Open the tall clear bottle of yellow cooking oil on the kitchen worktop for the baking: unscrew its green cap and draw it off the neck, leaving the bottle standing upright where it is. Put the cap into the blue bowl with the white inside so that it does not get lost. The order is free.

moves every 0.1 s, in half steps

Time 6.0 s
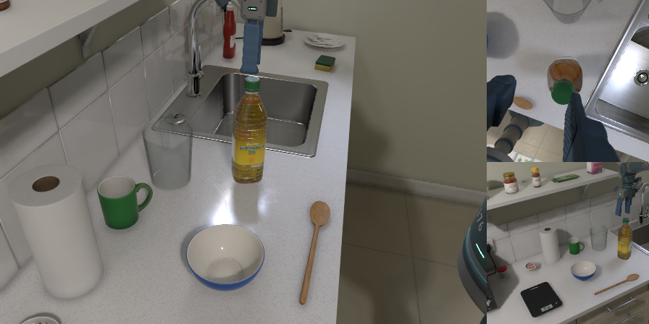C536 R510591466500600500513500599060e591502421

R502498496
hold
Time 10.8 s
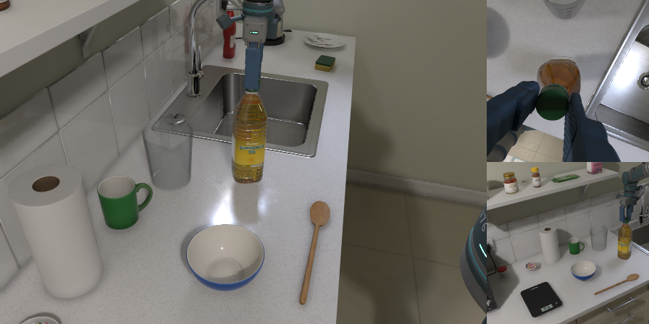C536 R511603469499600499513501599035e588507424

R502552496502480496500
R500552496502468496500
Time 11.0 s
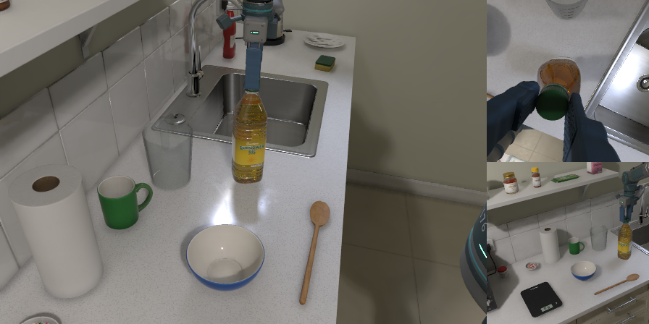C536 R510603469499600499508501600035e588507424

R500552496502460496500
R498552495502456496500
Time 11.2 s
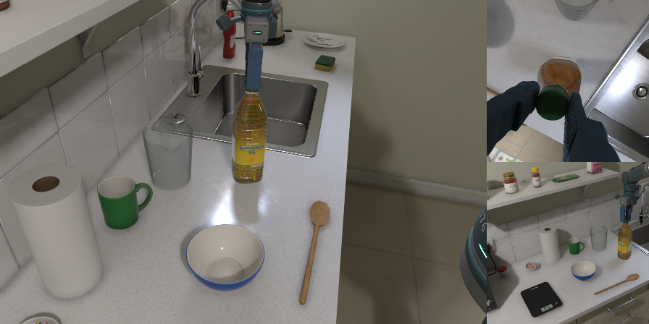C536 R510603469499600499495501600035e587508424

R498552495502454496500
R498552495502454496500
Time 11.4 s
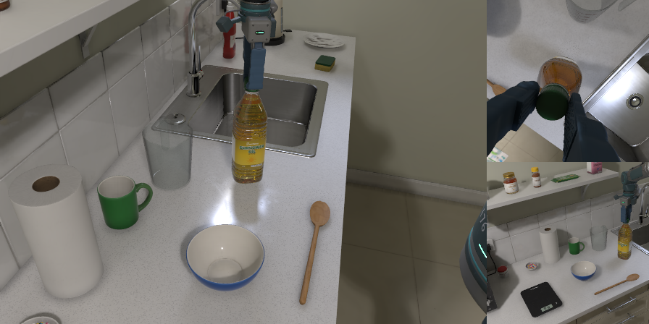C536 R509603469499600499480501598035e587508424

R499552493504456497500
R499554493503456499500
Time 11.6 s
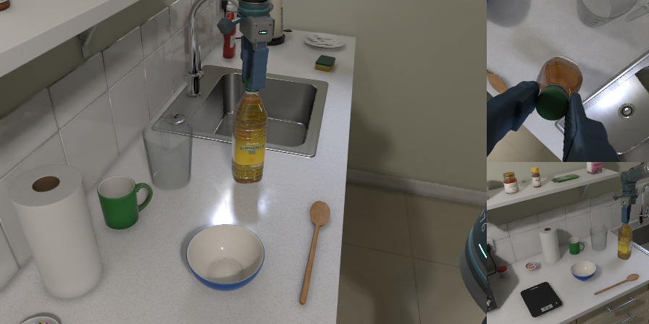C536 R509603469499600499465500594035e586509424

R501554494501466498500
R503554495502482496500
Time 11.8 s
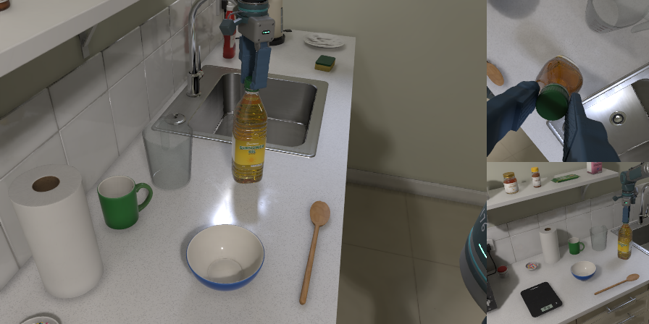C536 R508603468499600499455500589035e586509424

hold
hold
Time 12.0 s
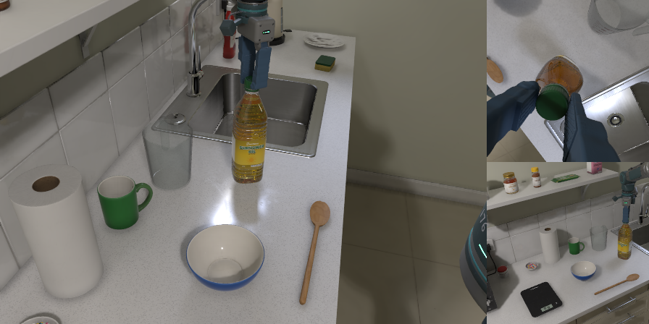C536 R508603468499600499451500587035e586509424

R501550494501468498500
R498548490501436498500
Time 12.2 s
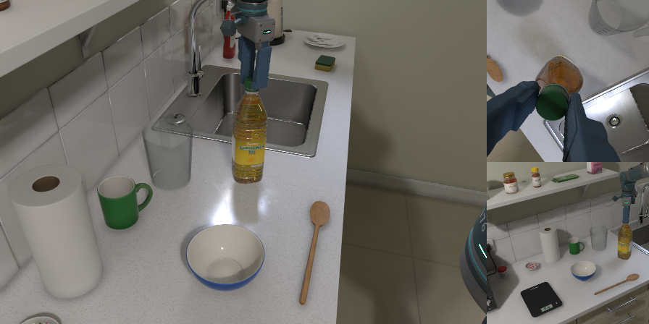C536 R508603468499600499445500583035e586510424

R496544485501408498500
R496540480501392498500
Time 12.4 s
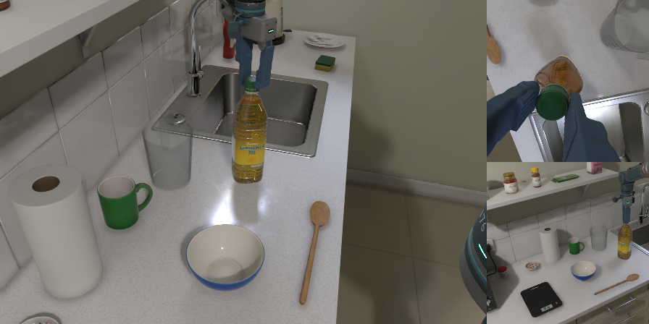C536 R507603468500600499428500569035e585510424

R499538479501384498500
R502534477500382500500
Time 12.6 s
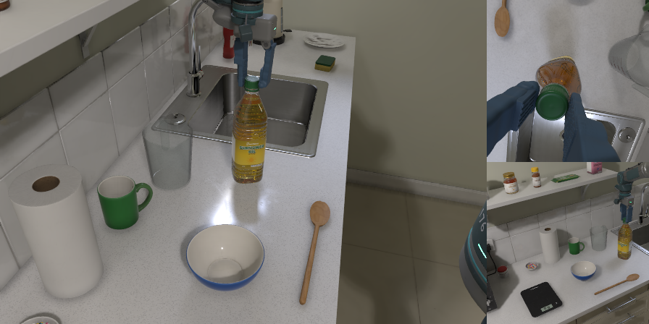C536 R506603466500600500403500526035e585510423

R507532477500382500500
R511528478498382499500
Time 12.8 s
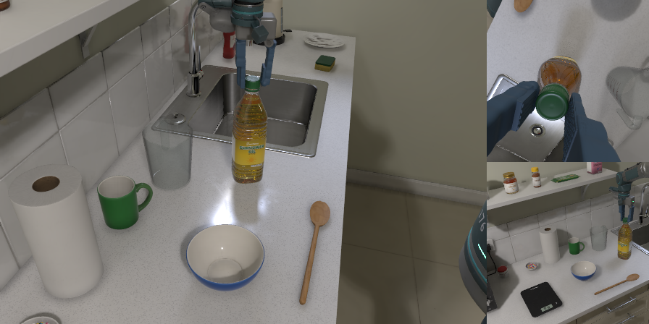C536 R506603464500600501401500484035e585508421

R514526480498382499500
R518522482498382499500
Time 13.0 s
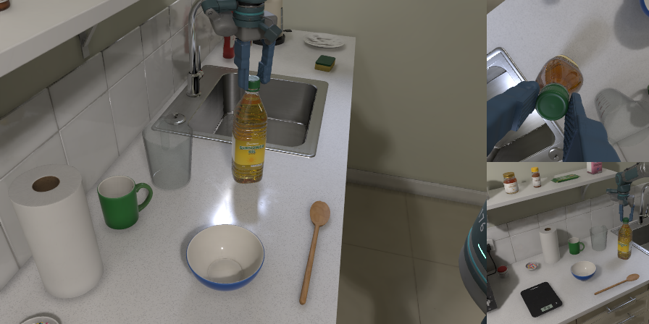C536 R506603462500600501417500445035e586507420

R521522484498382499500
R524522487498384499500
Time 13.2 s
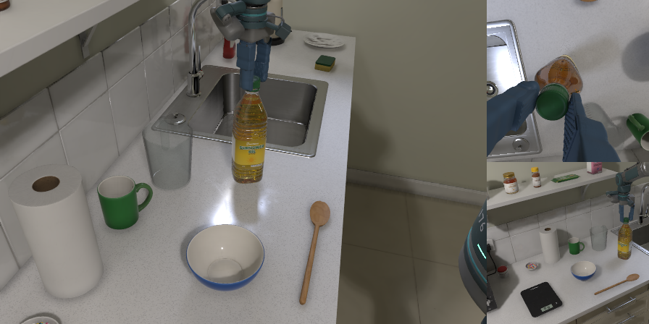C536 R507603461500600501438501422035e587505419

R524522492496384498500
R525522494497382496500
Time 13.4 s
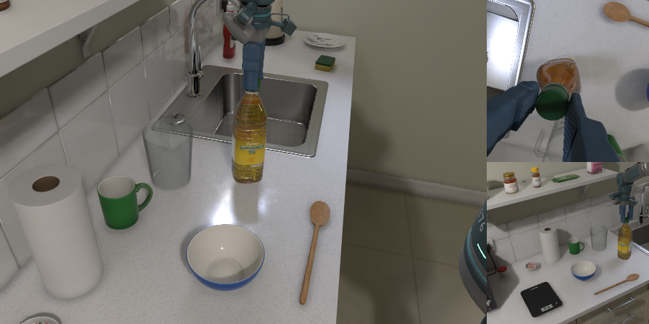C536 R509603460499600501485501401035e589503419

R525522499497382496500
R525522503497382496500
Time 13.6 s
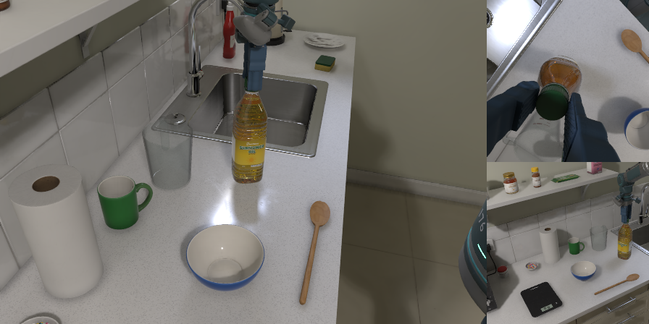C536 R511603460499600501527501404035e590502419

R523522507497382496500
R520522510499382497500
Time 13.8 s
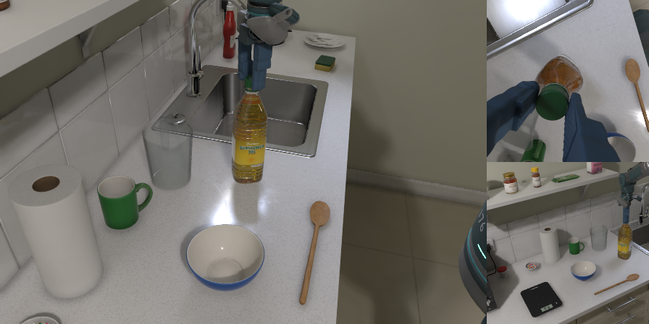C536 R513603461499600501556501417035e591501419

R516522512499384497500
R514522513500384496500
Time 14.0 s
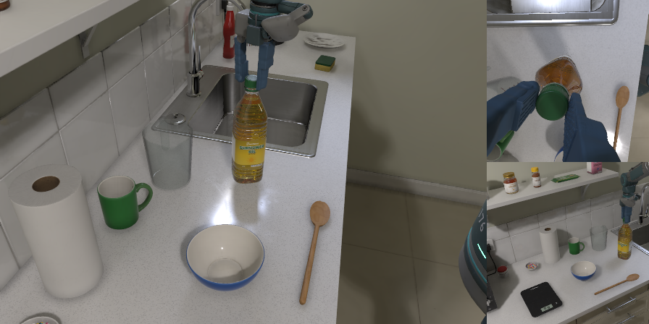C536 R514603463498600500590502456035e592500420

R508522515500382496500
R506520514500386496500
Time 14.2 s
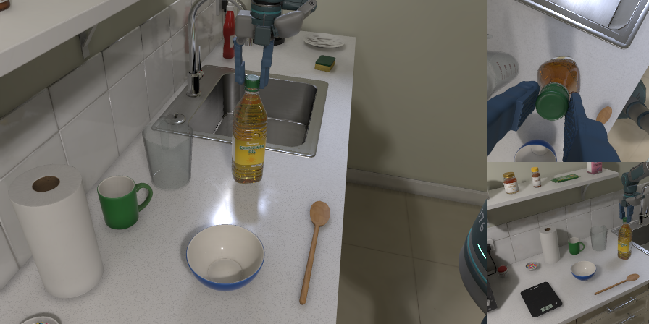C536 R514602464499600500600501496035e592501421

R504518511500408496500
R504514506500436496500
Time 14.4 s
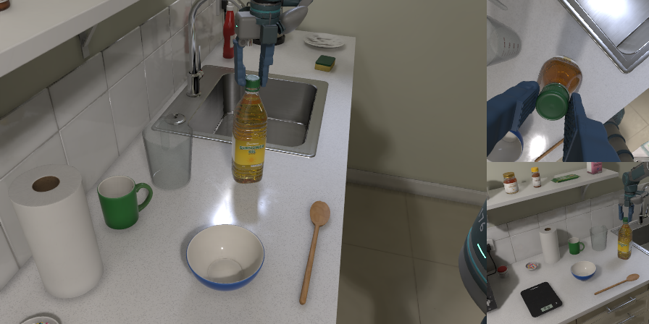C536 R514602466499600500595501530035e591502422

R505504503502464496500
R505494498
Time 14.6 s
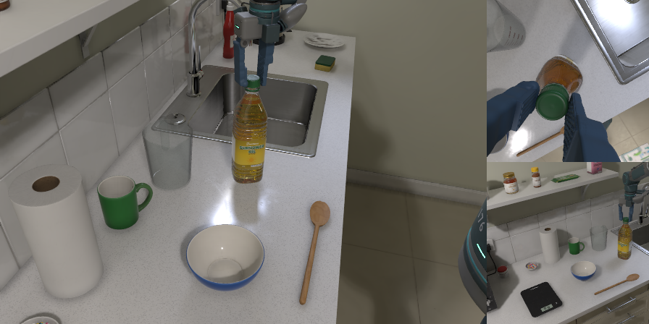C536 R514602467499600500590501544035e591502422

R506488496
R504482497500500500500
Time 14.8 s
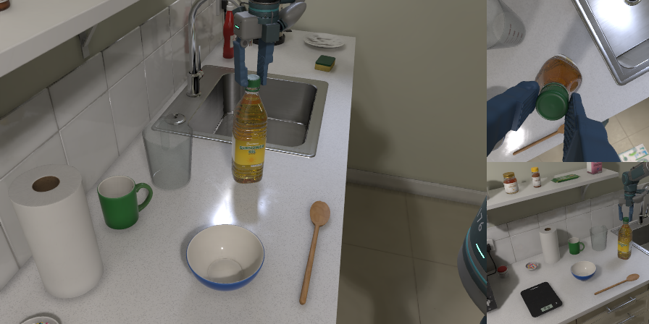C536 R514602467500600501589499545035e591502422

R504484497
R504492497
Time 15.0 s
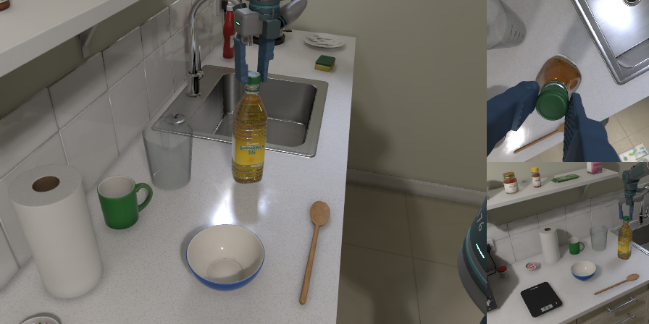C536 R514600467500600500589500545035e592501421

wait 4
R504498497
hold
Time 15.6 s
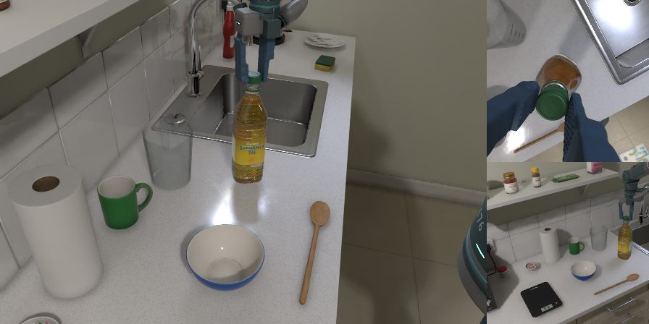C536 R514600467500600500589500545035e592501421

hold
R503486495
R501474489
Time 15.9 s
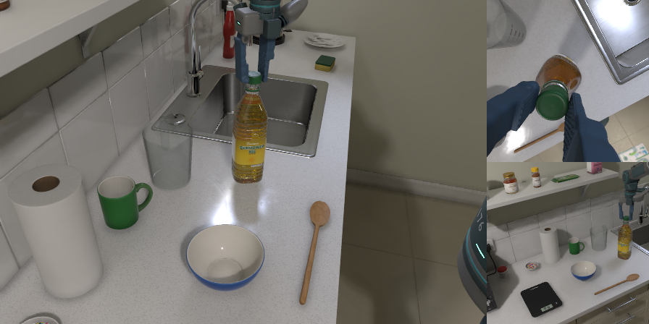C536 R515600466500600500589500545035e592500421

R497462465
R493460437
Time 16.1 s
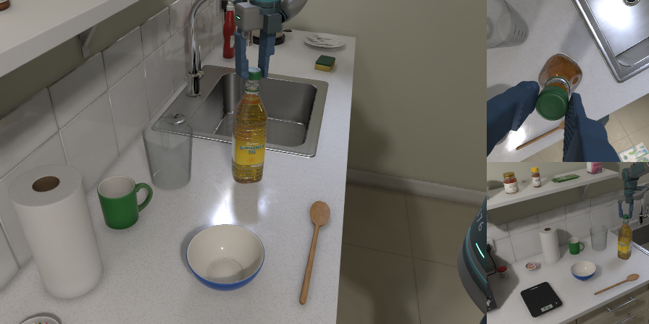C536 R514597465500600500589500545035e593499420

R490472406
R488492392
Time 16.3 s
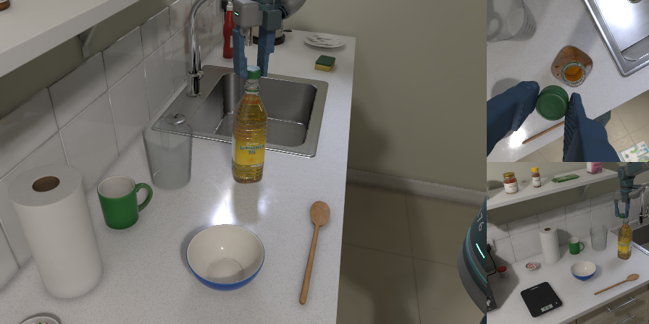C536 R513593455500600501589500545035e594495415

R487516389
R486530391498500499500
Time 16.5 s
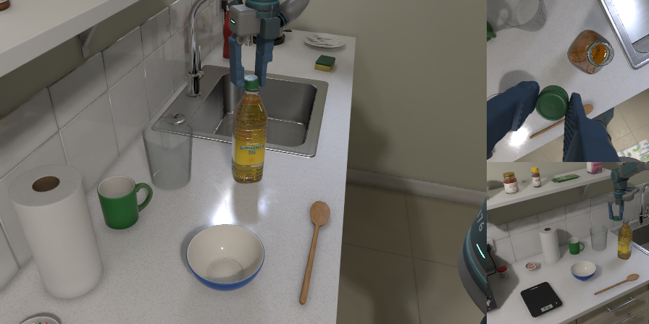C536 R511594443500600501589500545035e594494409

R487542394
R487548398
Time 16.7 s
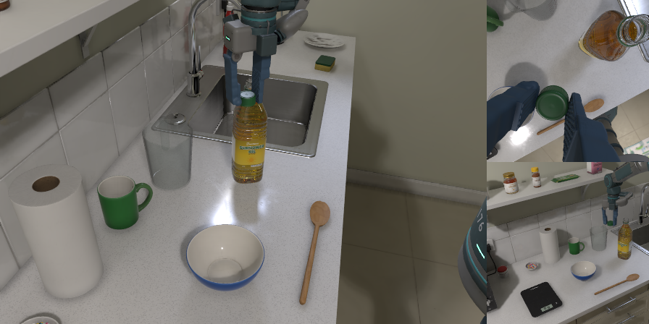C536 R509599432501600500589499545035e592494405

R490554402
R491558404
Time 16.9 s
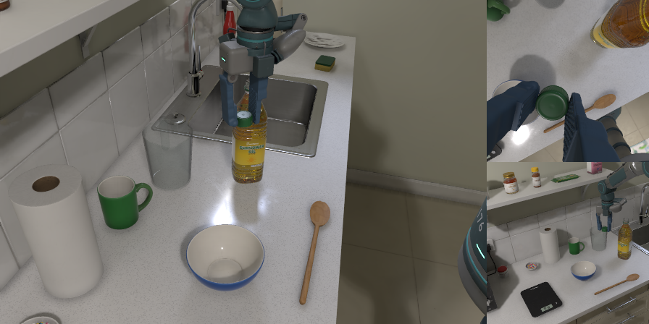C536 R508603425501600500589499545035e590495401

R489562408
R490568411
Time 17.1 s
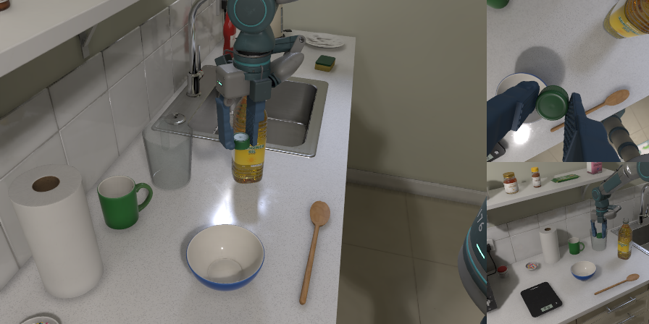C536 R507609415501600500589499545035e587497396

R492576416
R493580423
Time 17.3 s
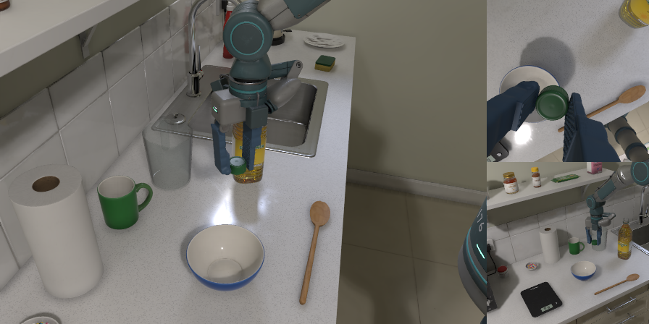C536 R505619403501600500589499545035e583500393

R493586432
R494590439
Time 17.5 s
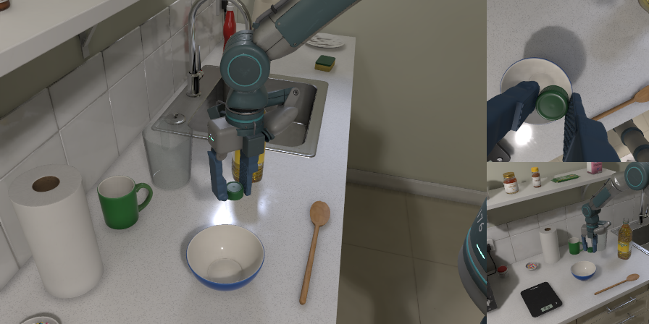C536 R504629396501600500589499545035e579505389

R497588452
R498578463
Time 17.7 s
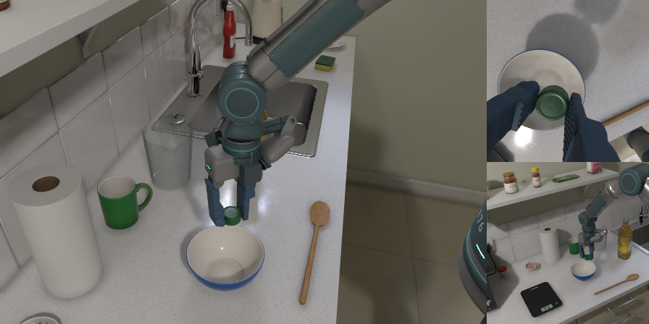C536 R504638390501600500589499545035e575510386

R499556479
R501534489
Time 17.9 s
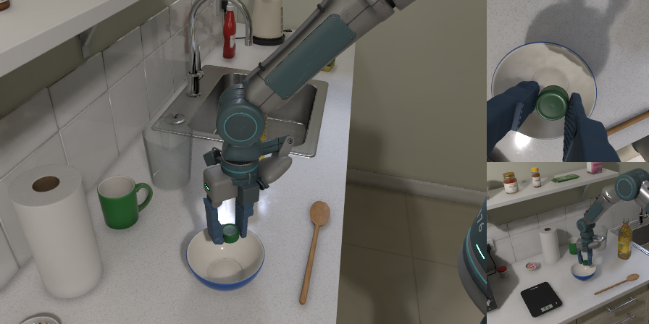C536 R503644388501600500589499545035e572514385

R504514497
hold
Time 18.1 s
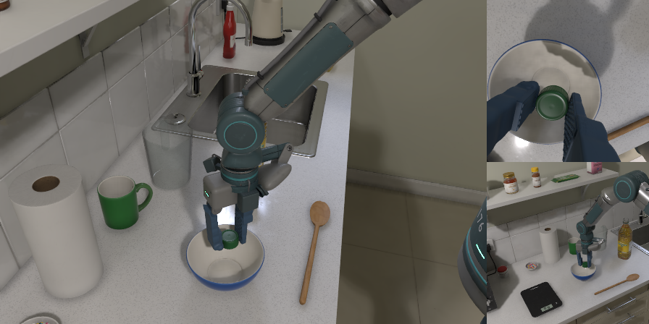C536 R503648387501600500589499545035e571516385

hold
hold
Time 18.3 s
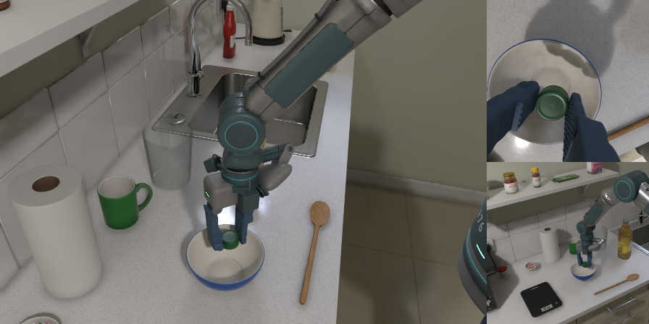C536 R503647387500600500589500545035e571516385

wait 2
R502496505
hold
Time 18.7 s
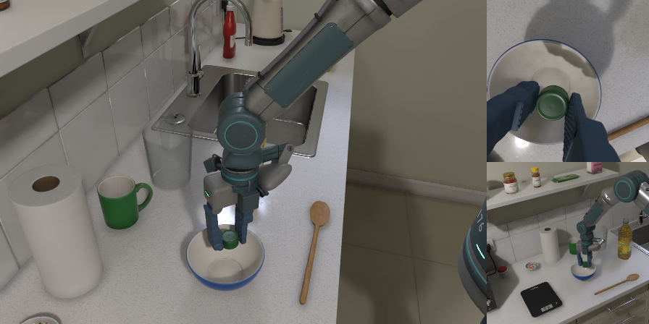C536 R503647387501600500589500545035e571516385

hold
hold
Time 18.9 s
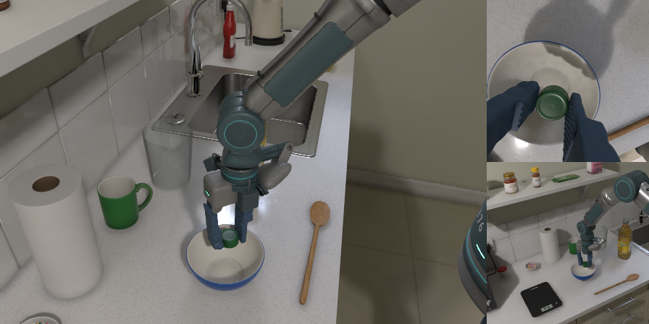C536 R503647388501600500589500545035e571516385

R499500493502500501500
R498506486
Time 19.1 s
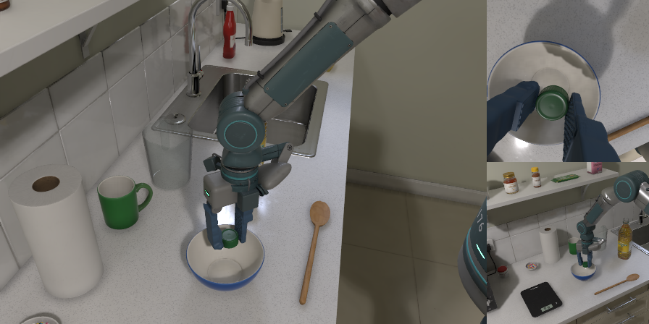C536 R503647387500600500589500545035e571516385

R497522483
R498538486
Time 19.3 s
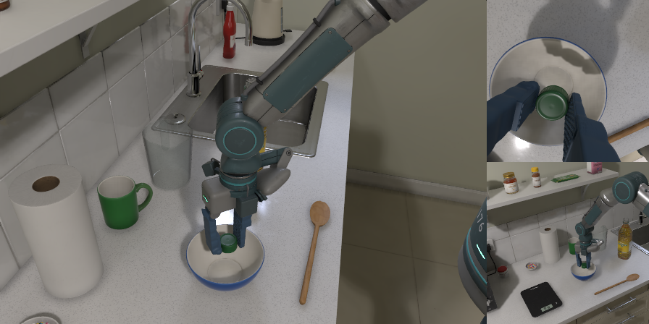C536 R502649386500600501589499545035e570517384

R499556493
R501562498
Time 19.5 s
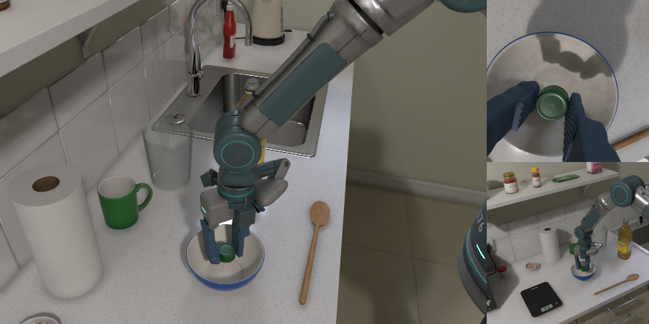C536 R502655384501600501589499545035e568522383

R502554501
R504538502
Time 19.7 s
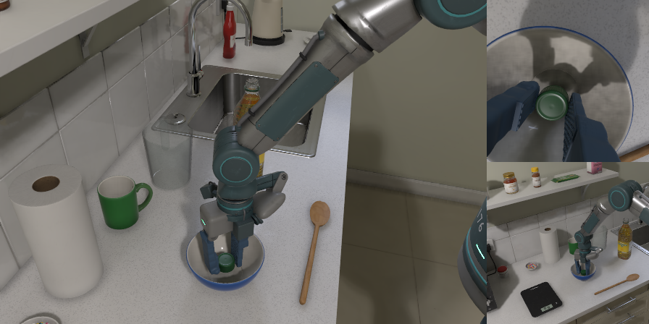C536 R502661384501600501589499545035e566526383

R504524502
R502514501
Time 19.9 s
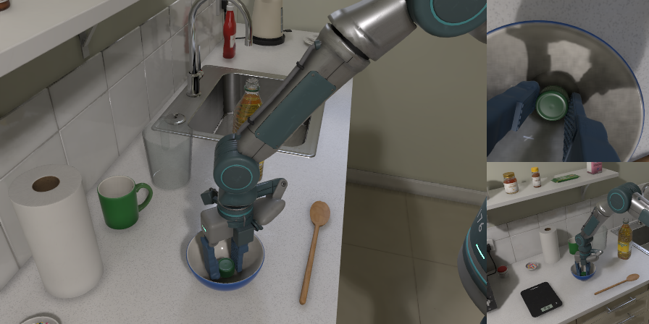C536 R502664384500600501589499545035e565528383

R502506501
hold
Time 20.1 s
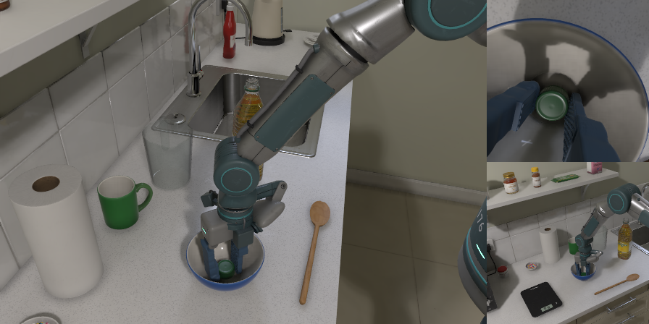C536 R502666384500600500589500545035e565529383

R504500502
hold
R504500502500500500510
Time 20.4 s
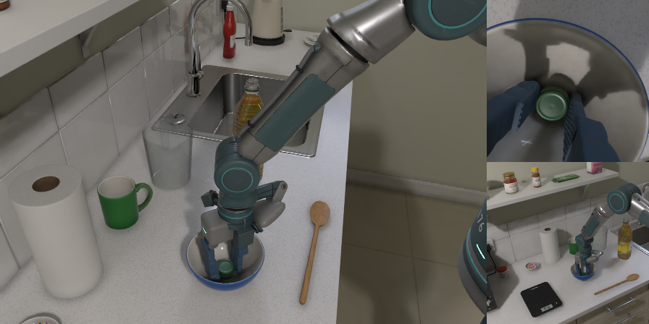C536 R502666384500600500589500545035e565529383

R504500502500500500507
hold
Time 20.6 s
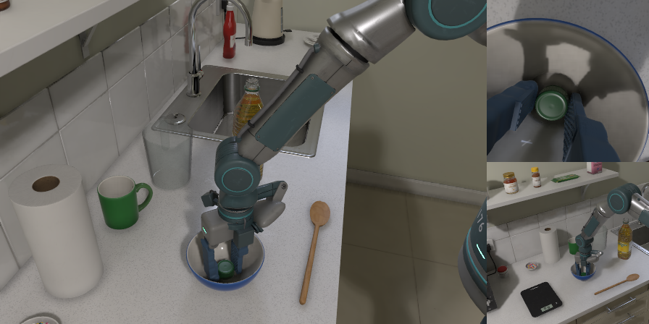C536 R502666384500600500589500545043e565529383

hold
R502498501500500500496
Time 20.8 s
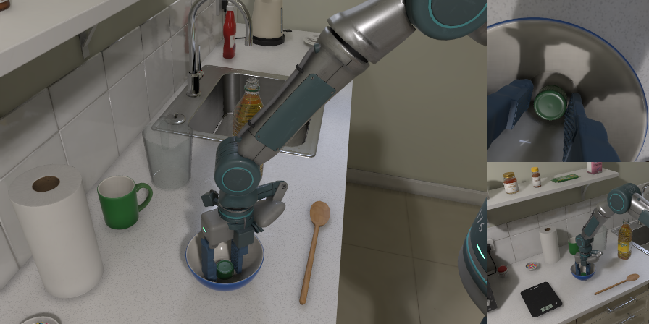C536 R502666384500600500589500545041e565529383

R504490502
R506478501
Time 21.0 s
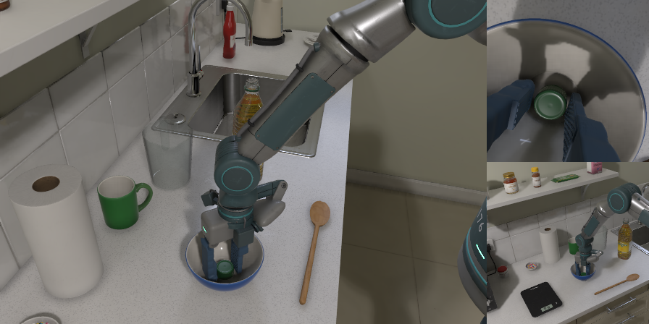C536 R502665384500600500589500545041e565528383

R506456501
R505436503
